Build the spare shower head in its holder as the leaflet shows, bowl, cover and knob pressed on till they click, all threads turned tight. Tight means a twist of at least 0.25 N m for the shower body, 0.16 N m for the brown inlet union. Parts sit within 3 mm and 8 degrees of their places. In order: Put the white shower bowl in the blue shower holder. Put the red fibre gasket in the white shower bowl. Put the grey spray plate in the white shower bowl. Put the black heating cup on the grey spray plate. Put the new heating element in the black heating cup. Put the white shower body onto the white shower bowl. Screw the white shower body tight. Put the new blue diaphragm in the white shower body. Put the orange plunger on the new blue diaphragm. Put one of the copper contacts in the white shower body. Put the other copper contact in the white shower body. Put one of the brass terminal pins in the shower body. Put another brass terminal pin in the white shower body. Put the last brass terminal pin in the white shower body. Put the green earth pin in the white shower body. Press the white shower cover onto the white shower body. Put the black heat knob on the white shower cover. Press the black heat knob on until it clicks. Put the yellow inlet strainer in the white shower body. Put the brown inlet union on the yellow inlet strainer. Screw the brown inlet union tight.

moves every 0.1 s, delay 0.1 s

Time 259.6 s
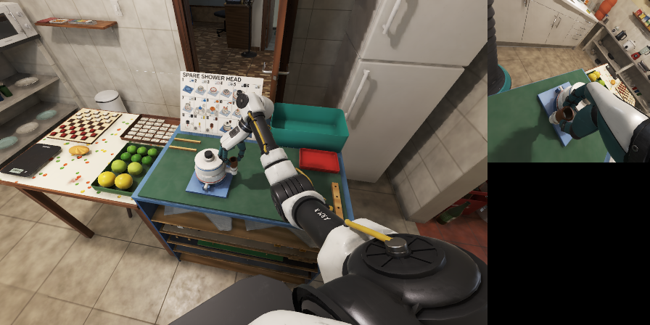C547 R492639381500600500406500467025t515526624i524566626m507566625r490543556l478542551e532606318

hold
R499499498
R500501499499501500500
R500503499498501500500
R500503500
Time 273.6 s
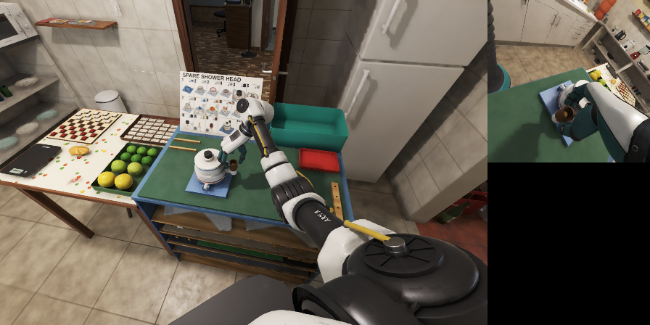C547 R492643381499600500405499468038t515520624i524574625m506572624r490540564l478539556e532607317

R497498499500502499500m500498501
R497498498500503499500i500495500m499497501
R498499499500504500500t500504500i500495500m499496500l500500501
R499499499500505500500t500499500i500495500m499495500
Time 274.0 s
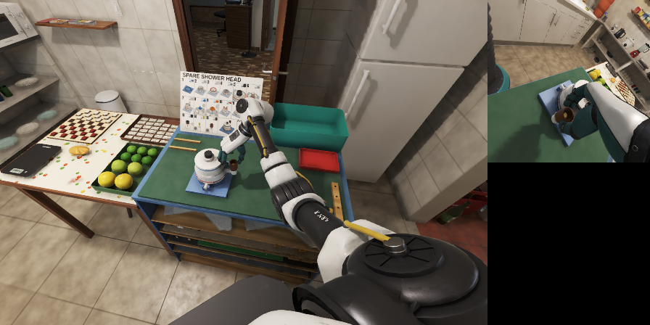C547 R491643381500600500405500470031t515523624i524569625m507569625r490540566l479539559e532608317

R499499499500511500500i500495500m500496500
R499499499500516500500i500495500m500496500
R500498499501518500500t501502500i500499500m500501500
R500498499501518500500t501507499i500499499m499499499r500500499l500500499
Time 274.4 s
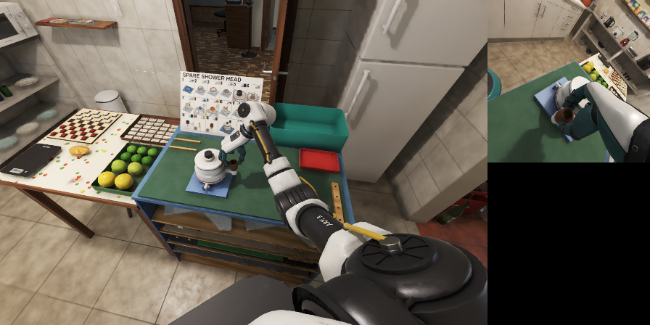C547 R491643381500600499401499484028t514522624i524564626m507565625r490540566l479539560e534611314

R500499499500518500500t501512498i499497499m499497499r500500497l500500497
R500499500500522500500t501513497i499495498m499494498l501500497
R499499501500535499500r500500497
R499499500500545499500t501510498i499494498r500500497l501501498
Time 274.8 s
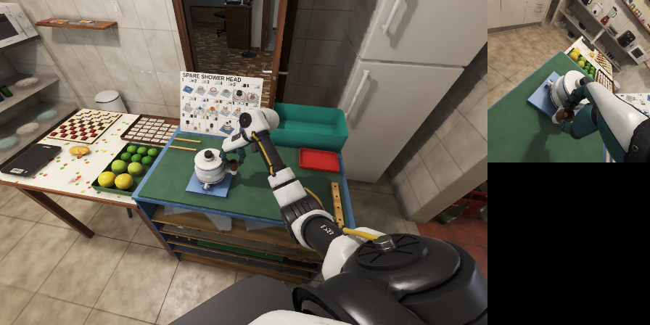C547 R491643381499600500402499519025t515526624i524564625m506566625r490540563l479539557e538616309

R500499499500537500500r500500497l500500498
R500499499500524500500i499495499r500500497l500500498
R500498500500519499500r500500497l500500498
R500499499500518499500
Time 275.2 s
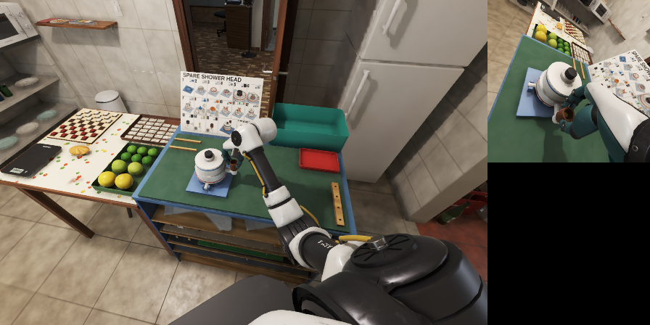C547 R492643381499600500422500563025t515525624i524564625m506566625r491540560l479539555e536623299

R500499499501518500500r500501498l500501498
R501499499501521500500
R501499499500534499500
R500499499499548499500m500493497r499501498l500501499
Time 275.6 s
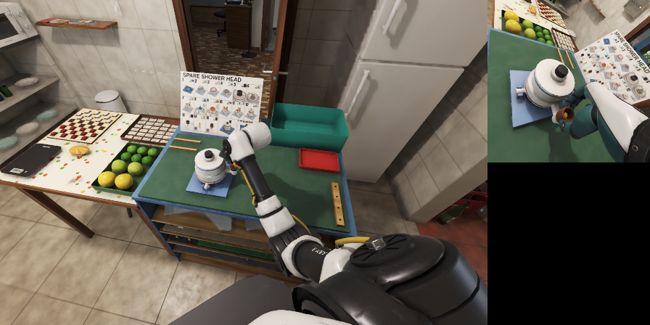C547 R492643382499600500446499584025t516526624i524564625m506566625r491540558l479540552e531625294

R500499498499554499500
R501499498500551499500
R501498498501537499500t499509498r500502499l500501499
R501498497500525499500
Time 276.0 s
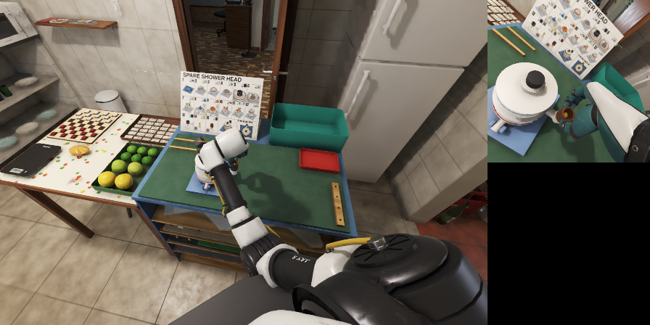C547 R492643382499600500517500599024t516526624i524564625m506567625r490541556l478541552e514625287

R501498497500519499500
R501499497500518499500
R500498497499518499500
R500499497499521499500
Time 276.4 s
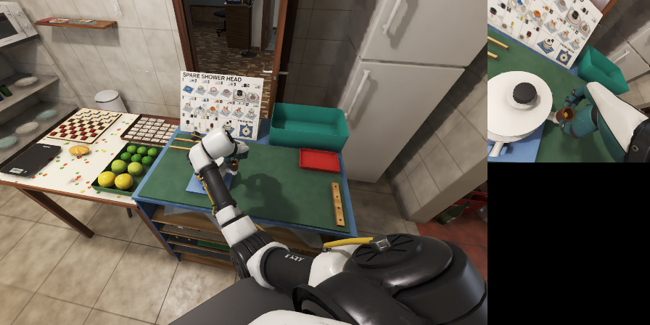C548 R492643381499600501545499589025t515526624i524565625m506567625r490543556l478542551e508622287

R500498498500497500500
hold
hold
R500498498500499500500
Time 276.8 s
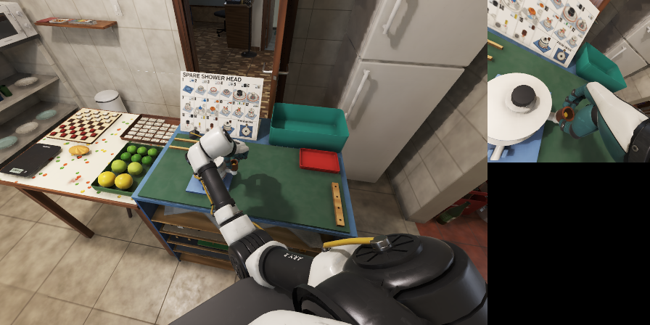C547 R492643382499600501546499589025t516526624i524565626m506567625r490543556l478542551e507622288

hold
Rt497508498
R500498498t498506498i499495498m500494498
R500499499499496500500t499502500i500498500m500498500
R500499499499490499500t500499500i500501500m500501500
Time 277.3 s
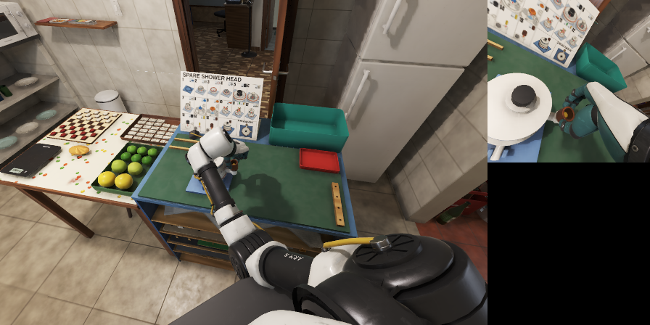C547 R492643382499600501546499589025t516526624i524565625m506567625r490543556l478542551e507622288

R500499499499473499500t500497500i500504500m500504500
R500499499500457500500t500496500i500506500m500506500
R500498499500450501500t500495500i500508500m500506500r500498504l501498502
R500498499500448501500t499497500i500506500m500503500r500499504l500499503
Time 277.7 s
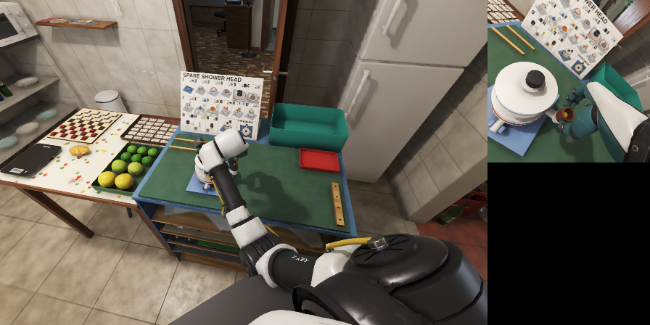C547 R492644382500600500501500600033t516522624i524569625m506571625r490543556l478542551e514625288

R499498500501448500500t499499500i500503500r500498507l500499504
R499497500501448501500l500499503
R499497499500448501500r500500504l501497504
R499497499500448501500r500500502l501498503
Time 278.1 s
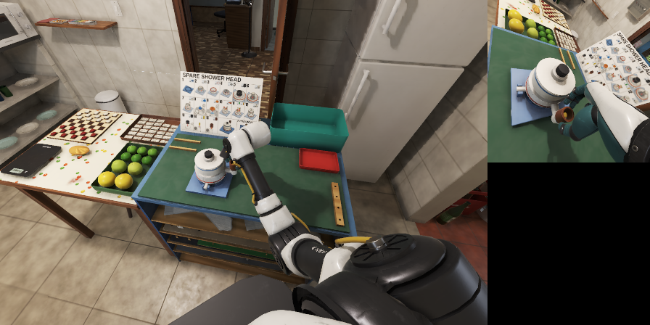C547 R492644382500600500431500572038t515520624i524574625m506573625r490540563l478540555e531625295

R499497498500448501500r500500502l501499504
R498497498500447501500i500502500r500500502l500500502
R497498498499447501500r500500502
R496498498499451501500m501506501l500501501
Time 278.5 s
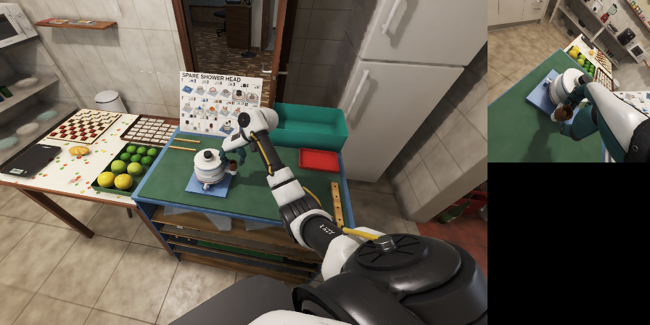C547 R491643382500600500401500513035t515520624i524573625m506568624r490541565l479538559e537616309

R496498497499469501500m501508502
R497499496500489500500m501509502
R498499497m501511502
Rm501511502
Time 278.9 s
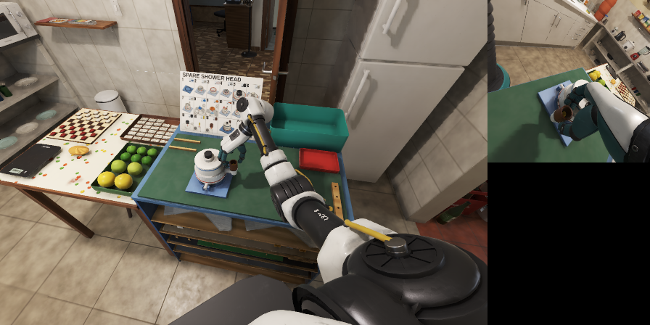C548 R491643382499600500406499467035t515520624i523573625m506568624r490541566l479539560e531607317

Rt500505500i500495500m500500502
R497499499500502499500m500498501
R497499499500503499500t500505500i500495500m499496500
R499500499500504499500t500499500i500495500m499494500
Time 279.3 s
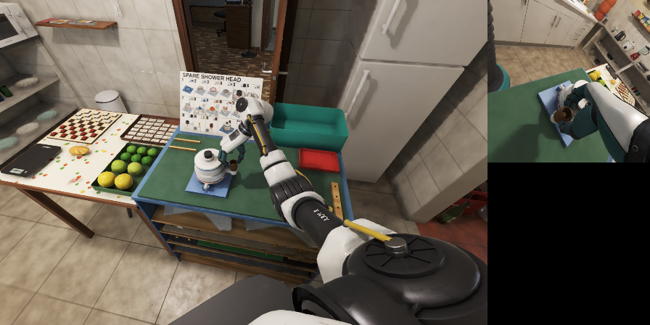C547 R491643382499600500405499468030t515523624i523569625m507568625r490541566l479539560e531607317

R500500499500505499500i500495500
R500499499500510500500i500495500m500495500
R500498499500516500500t500502500i500499500m500499500
R500498499500519500500t501507499i500499499m500498499r500500499l500500499
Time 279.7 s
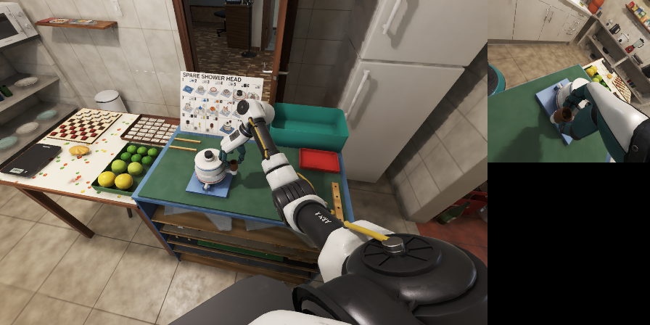C547 R491643382499600500402499478027t515522624i524565626m507563626r490541566l479539560e533609316

R500499499500519500500t501512498i499497499m499496498r500500497l500500497
R500499499500518500500t502514497i499495498m499494497l501500497
R499499500500520499500t502512497r500500497
R499499499500533499500t502509498r500500497l501501497
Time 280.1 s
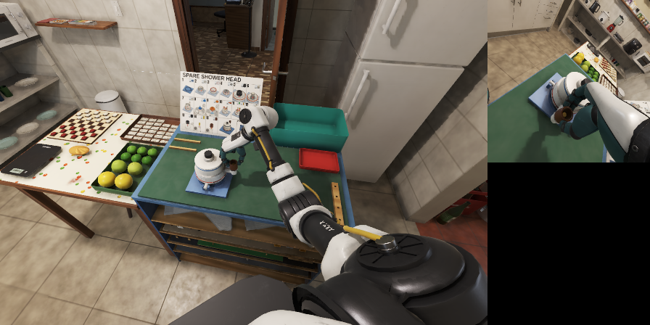C547 R491643382499600500400499506025t514525624i523565625m506564626r490541564l479539557e537614311

R499499498500547499500t501507498i500496499m500496498
R499498498500553500500t501509498r500500497
R499498498500555500500t502511498m500495498r500500497l500500498
R499498498500555500500t503512498i499495499m500494498l500500498
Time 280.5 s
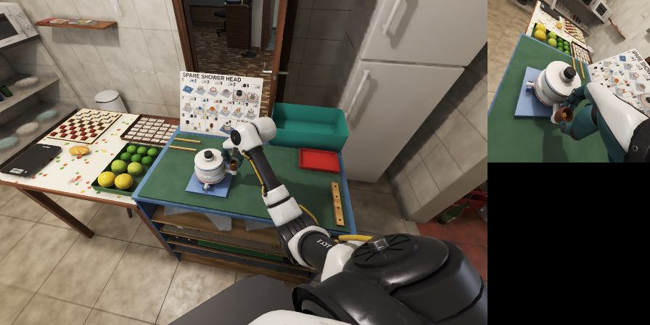C547 R491643382499600499427500568025t514524624i524565625m506564625r490541561l479540555e535623299

R498498498500554499500r500501497l500500498
R498499498500554499500l500501498
R498499498500554499500
R497498498500555499500r499501498
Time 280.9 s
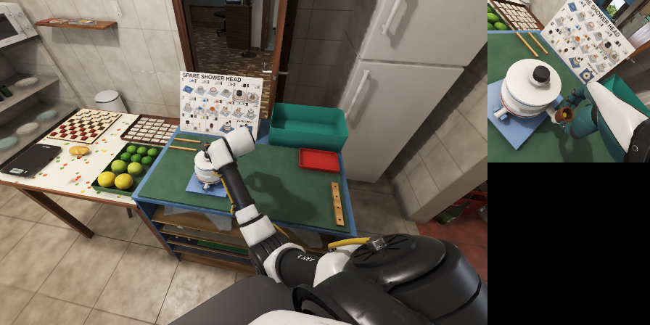C547 R492643382499600500499500600025t514524624i524565625m506564625r490541557l479541552e519626289

R497499499500554499500
R497499499499554499500
R497498499499555499500
R496498499499554499500
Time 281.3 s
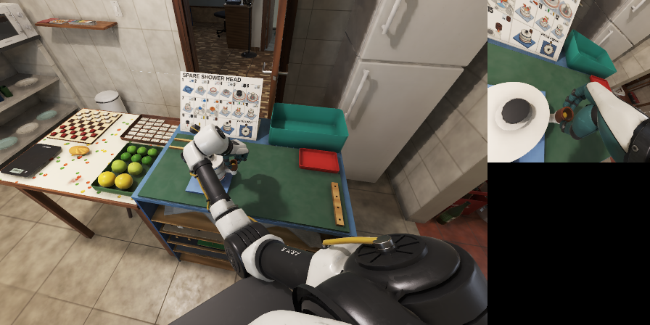C547 R492643382499600500572500569025t513525624i524565625m506564625r490542556l479541551e504619292

R496498499499551499500t505511498r500501499l500501499
R499499499500491500500
Rt506510498m499491497
hold
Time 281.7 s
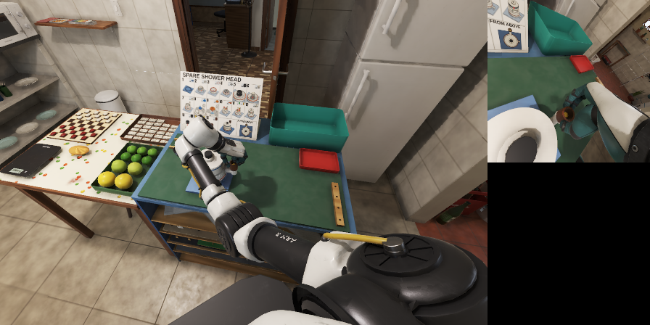C547 R492644382500600501589500545024t515525624i524565625m506565625r490543556l478542551e500611300

hold
Rt500510497m500493497
hold
Rt500508498i499496499m501495498
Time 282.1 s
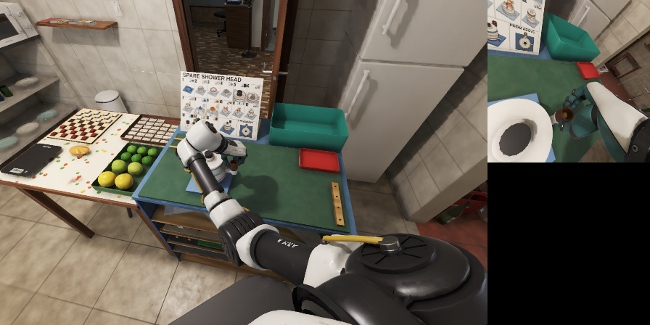C547 R492644382500600501586500551024t517525624i524565625m505563625r490543555l478542551e501614297

R499499499499496500500t500503500i500499500m500498500
R499500499499490500500t501499500i500501500m500501500
R499500499499472500500t501497500i500503500m499503500
R499500499499454500500t501495500i500505500m500505500
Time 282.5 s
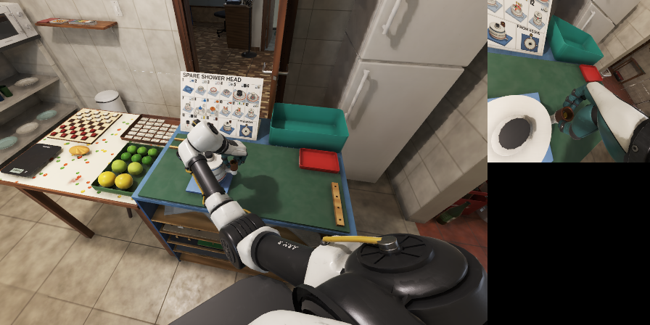C547 R492644382500600500579500561027t517523624i524566625m505565626r490543555l478542551e502615296

R500499498500447500500t499494500i500507500m501509499r500499504l500498503
R501498498501446500500t498498500l500499503
R500498498501445500500t498501500m501505500r500498507l500499504
R500498499500446500500m500501500r500499503l500499502
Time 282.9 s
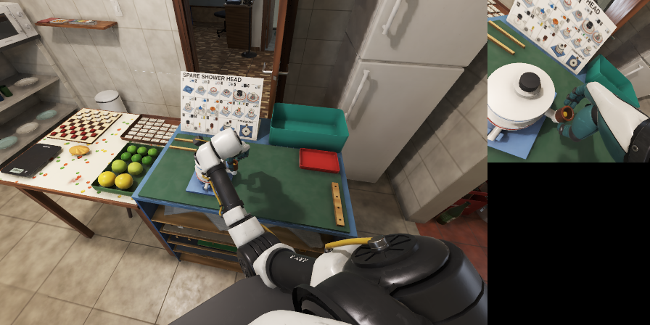C547 R492644382500600500512500599039t516519624i524572625m506573625r490542559l478541553e512624288

R499498499500445500500l501497504
R499498499500445501500m500499500r500500502l501498503
R499499498500445501500l501499503
R500498498499445501500
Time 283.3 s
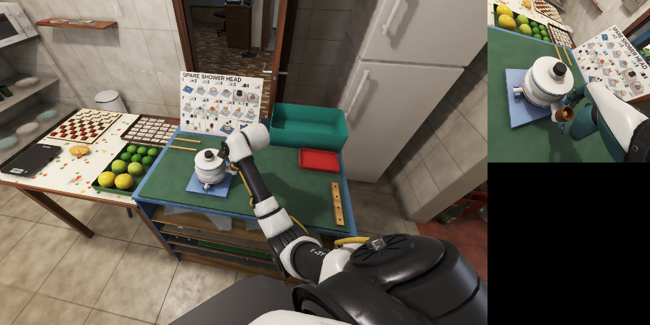C547 R492644382501600500445500583038t515521624i524573625m506574625r490541562l478538557e530626293

R500498499499444500500r500500502l500500502
R500498499499445500500r500500502
R499498498499444501500r500500502
R497498498499448501500m501504501
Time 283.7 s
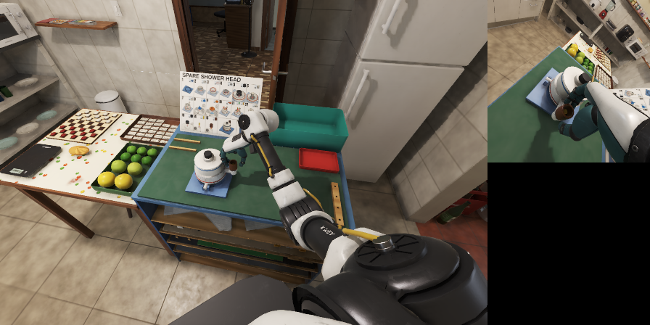C547 R492644382501600501400501506036t515521624i524573625m505569624r490541565l478539559e537616308

R496498496499467501500m502506501
Rm502507501
Rm501509502
hold
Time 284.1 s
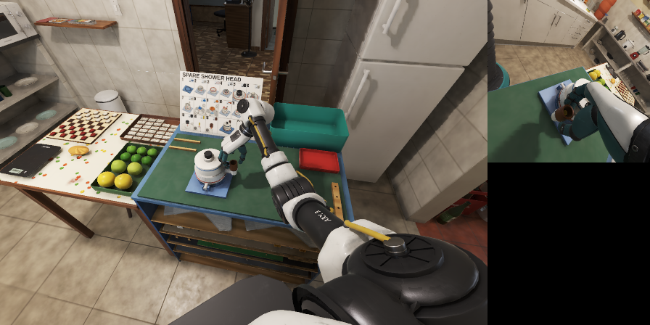C548 R492644382499600501405499468036t515521624i524573625m507569624r490541566l478539559e532607316

R500499498499500499500t500505500i500495500m500499501
R499499499499501499500m500496500
R498499499499503499500i500495500m499495500
R499498499500504499500t500504500i500495500m499494500
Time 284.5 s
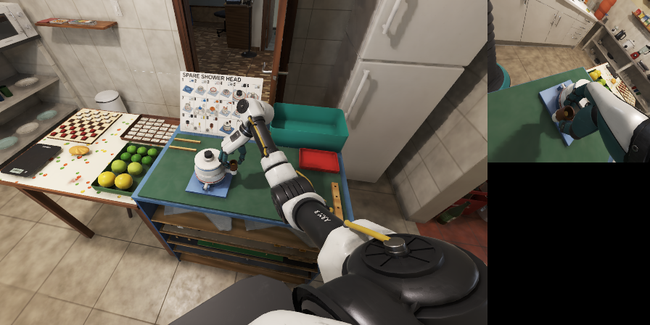C547 R492644382500600500405499468030t515524624i524569625m507569625r490541566l478539559e532607317

R500498499500507500500t500499500i500495500m499495500
R501499499500525500500i500495500m500500499
R501499499500544499500t500504499i500499499m500498498
R500498499500495500500t500509498i499497499m499496498r500500498l501501498
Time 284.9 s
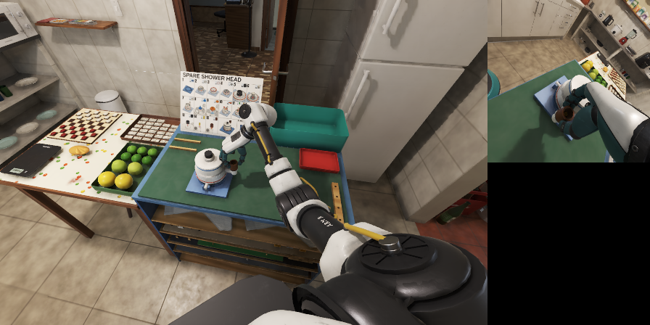C547 R492644381500600500400500494028t515524624i524566626m508567626r490541566l478539559e535611314

R499499500500493500500t501513497i499495498m498492497r500500497l501501497
hold
Rm499494498r500500497l501500497
Rt500511497r500500497l501500498
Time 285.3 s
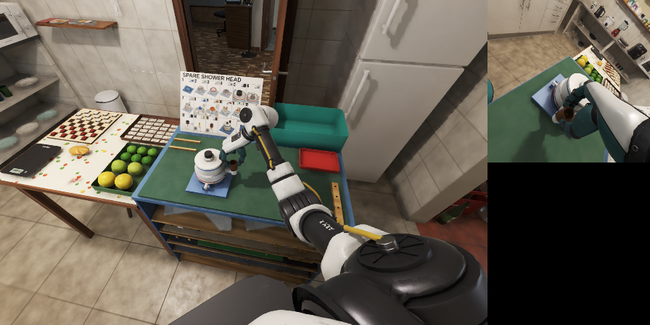C547 R492644381499600500400499496024t516527624i524565625m507567625r490541563l479539557e537613311

Rl500500498
R500499500500502499500t500509498i499497499m499495498r500500498
R500498501500504499500t500503500i500499500m500498500r500500501
R501496503500509499500t500499500i500501500m500501500l500500501
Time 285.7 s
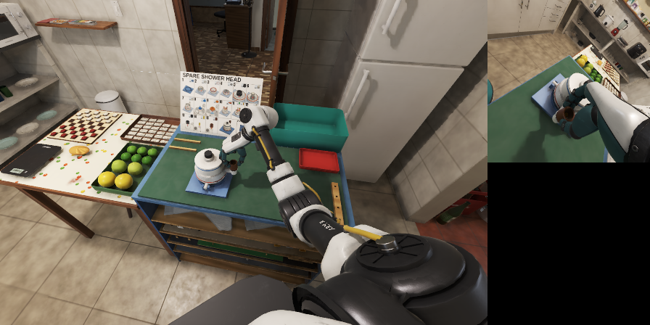C547 R492643381499600500400499498025t515527624i524565625m507567626r490541560l479539554e537614311

R501496503500525499500t501498500i500502500m500502500
R500497502500541499500t500498500
R500499499500550499500
R500499498500549500500
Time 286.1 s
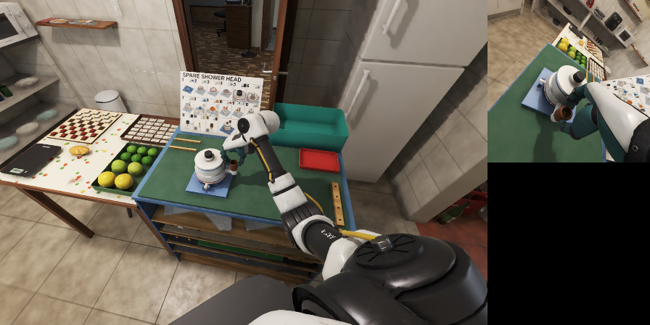C547 R492643382500600499408501540029t516525624i524568625m507569626r490541562l479539555e539618305

R499500498500538500500
R498501499501524500500t500501500
R499501499501511499500i500498500
Ri500499500
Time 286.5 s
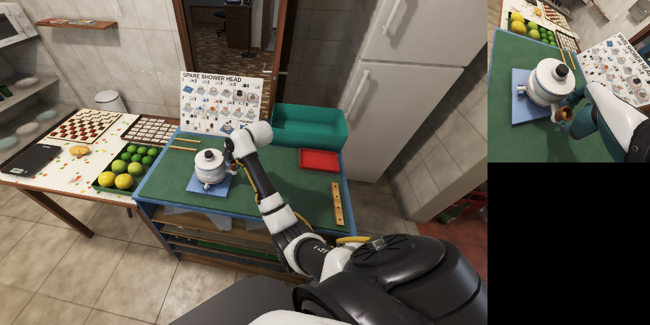C547 R492644382499600500438500578030t515524624i524568625m507569626r490541562l479539555e533625295

hold
R499499499500500500500t501502500
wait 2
R499499498t500503499
hold
R499498498
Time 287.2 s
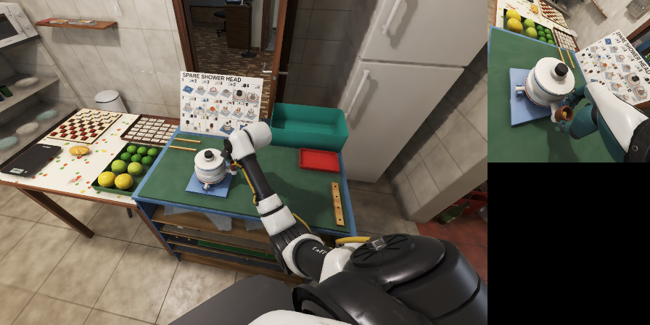C547 R492644382500600500439500579029t515525624i524568625m507569626r490541562l479539555e531625295

hold
Rt501502499
hold
Rt500500501i500501500m499494500r500500504l500500504
R499498499500501500500t500498501
R499498499500503500500m499494499r500500504
R500499498500503500500t500502500i500499500m500498499
